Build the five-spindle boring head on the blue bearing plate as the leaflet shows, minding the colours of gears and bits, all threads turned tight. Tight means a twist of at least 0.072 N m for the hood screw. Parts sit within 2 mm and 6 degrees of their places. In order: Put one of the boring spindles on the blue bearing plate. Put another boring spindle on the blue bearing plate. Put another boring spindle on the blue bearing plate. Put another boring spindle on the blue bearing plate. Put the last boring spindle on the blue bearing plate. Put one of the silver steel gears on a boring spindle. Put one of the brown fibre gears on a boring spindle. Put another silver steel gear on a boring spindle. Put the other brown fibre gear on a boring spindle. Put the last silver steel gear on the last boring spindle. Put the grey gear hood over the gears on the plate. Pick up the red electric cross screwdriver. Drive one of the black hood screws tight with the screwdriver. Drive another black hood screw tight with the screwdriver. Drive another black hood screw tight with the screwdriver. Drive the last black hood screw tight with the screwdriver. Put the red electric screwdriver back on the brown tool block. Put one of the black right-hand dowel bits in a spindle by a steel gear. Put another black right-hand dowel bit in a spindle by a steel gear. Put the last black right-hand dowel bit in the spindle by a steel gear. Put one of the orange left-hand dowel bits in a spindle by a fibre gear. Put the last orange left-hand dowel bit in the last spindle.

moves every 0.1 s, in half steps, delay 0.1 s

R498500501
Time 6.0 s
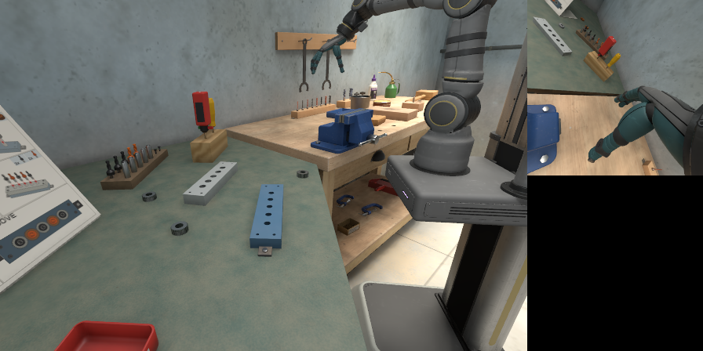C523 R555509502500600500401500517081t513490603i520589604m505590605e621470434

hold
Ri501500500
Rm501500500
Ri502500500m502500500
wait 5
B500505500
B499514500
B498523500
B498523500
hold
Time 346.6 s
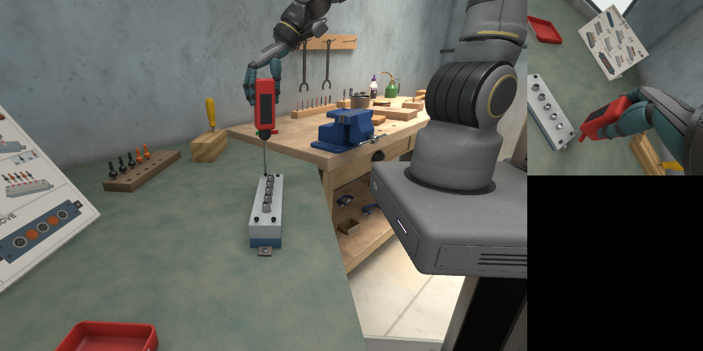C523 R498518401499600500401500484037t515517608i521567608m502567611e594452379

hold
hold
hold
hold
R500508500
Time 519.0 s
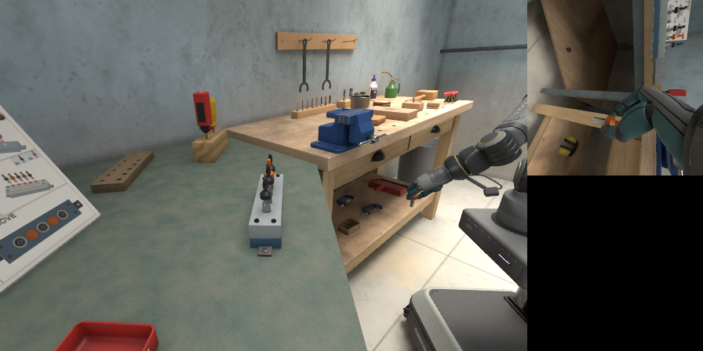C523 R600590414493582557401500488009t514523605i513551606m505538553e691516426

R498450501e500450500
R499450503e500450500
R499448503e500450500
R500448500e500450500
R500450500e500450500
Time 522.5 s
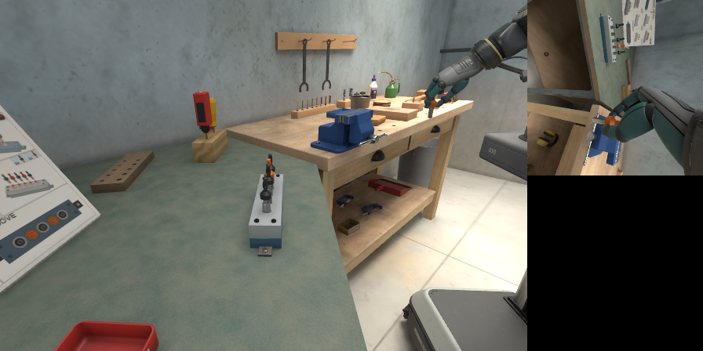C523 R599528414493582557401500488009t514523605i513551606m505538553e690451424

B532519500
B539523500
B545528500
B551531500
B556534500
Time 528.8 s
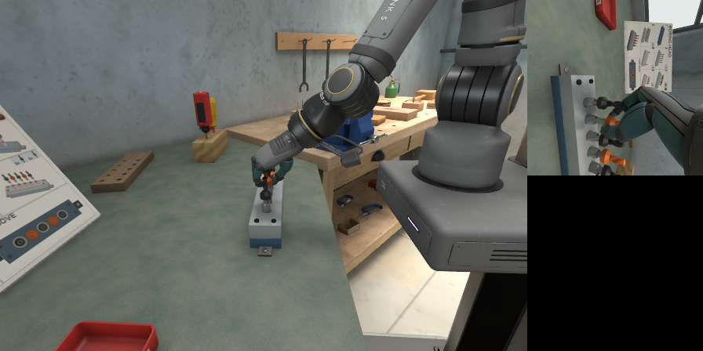C523 R497553365482583552405500468009t514523605i513551606m505538553e578452365

R499504503
R499510503
R501514502
R500514500
R500510500
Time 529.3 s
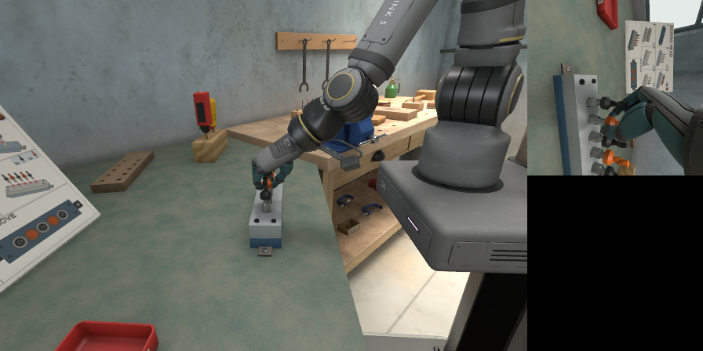C523 R497554365482583552405500468009t514523605i513551606m505538553e577453364

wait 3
Rt500506498i501494498
Rt499500500i500499500
Rt500499500i500501500
Rt500498500i500502500
Rt500498500i500502500
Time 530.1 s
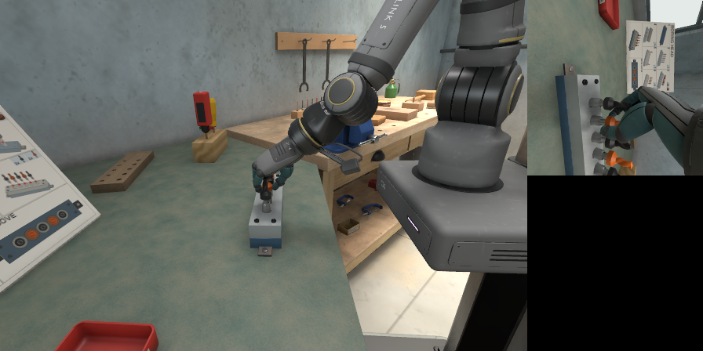C523 R497555365482583552405500468011t514522605i513552606m505538553e576453363

Rt500497500i499503500
R499500503t500493500i500510500m500499503
Ri500509499
Rt499497500m500499506
Rm500499506
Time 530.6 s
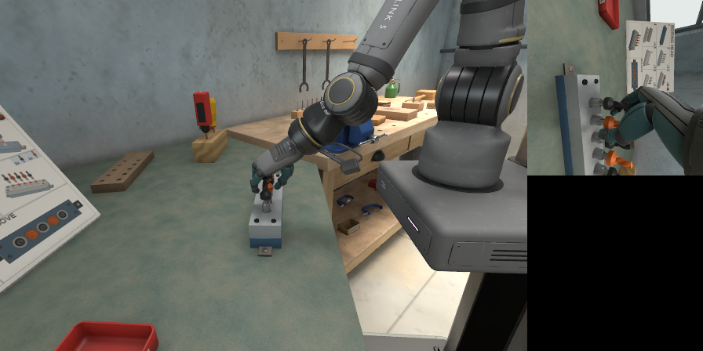C523 R497555365482583552405500468021t514516605i513561606m505537555e576453363

Rm500500505
Rm500500503
hold
hold
R499488503t500494500i499506500
R499474503t500489500i499511500
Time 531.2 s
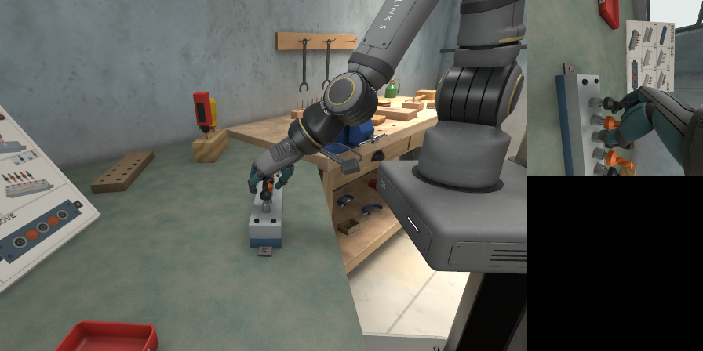C523 R497555365482583552405500468022t513515605i513563605m505536562e576453363

R499446503t500484500i500516500
R501424502i500512500
R505404507496504500500
R513396512488508498500
R528406527471520497500e585508586
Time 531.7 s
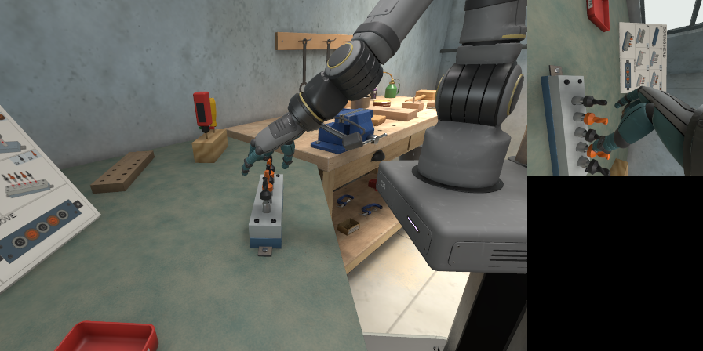C523 R497546365482583552405500468045t513500605i513580605m505536562e585451371

R542420539455530495500e586520594
R550434549443538493500e586532599
R554440552442540491500
R552446548447538492500
R545454542453534491500
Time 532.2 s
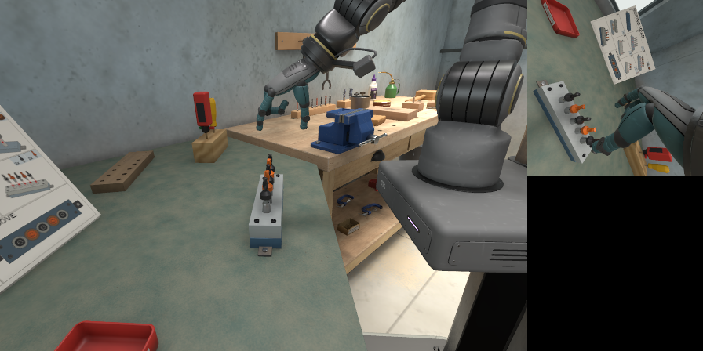C523 R506526372494597525401496491048t513498605i513580605m505536562e605456391

R532466530465524493500
R520478522476516495500
R509490511
hold
R501500502500502500500
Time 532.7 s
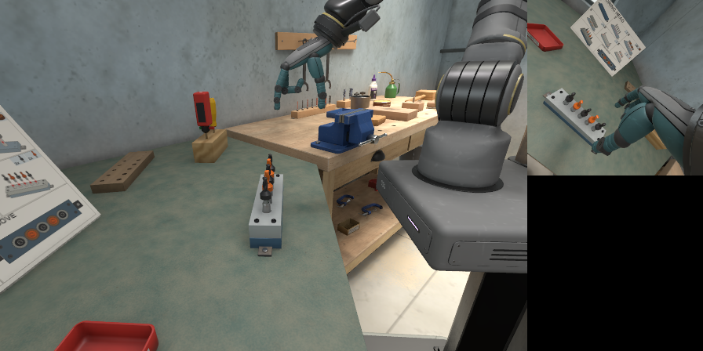C523 R514519378500600500400500508048t513498605i513580605m505536562e615463400

R498500501
hold
hold
hold
hold
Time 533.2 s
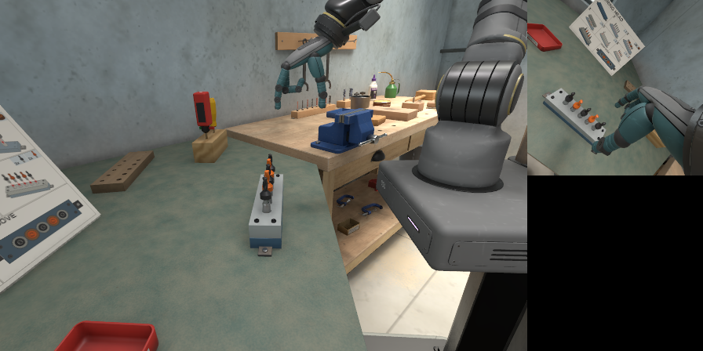C523 R514519378500600500400500509048t513498605i513580605m505536562e615463400

hold
hold
hold
hold
hold
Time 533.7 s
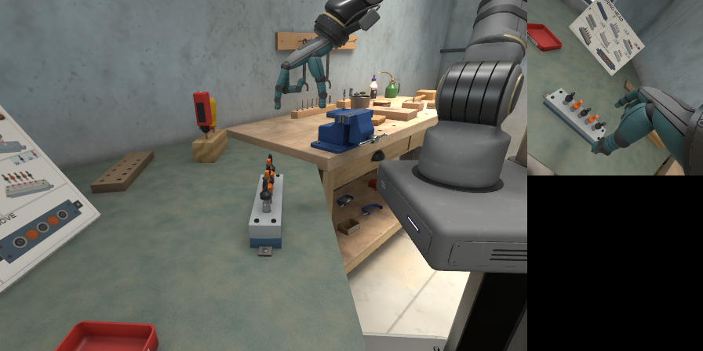C523 R514519378500600500400500509048t513498605i513580605m505536562e615463400

done
